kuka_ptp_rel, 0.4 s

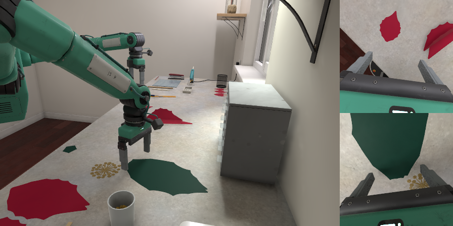R joints -6 118 -20 119 105 -54 82, 405 -519 35, 0 1 -100, -88 -47 -1, 110. L joints 96 8 -84 73 94 -98 66, 640 -40 167, 0 0 -100, 0 -100 0, 110. Torso joints 619. Camera 141 -1092 422, 53 77 -35, 83 -56 3

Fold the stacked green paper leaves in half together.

R: PTP_REL {A1 -3.39, A2 -1.03, A3 0.56, A4 -0.31, A5 -2.32, A6 2.23, A7 1.26}
L: PTP_REL {A1 0.02, A2 -0.02, A3 0.01, A4 -0.05, A5 0.02, A6 -0.03, A7 -0.03}
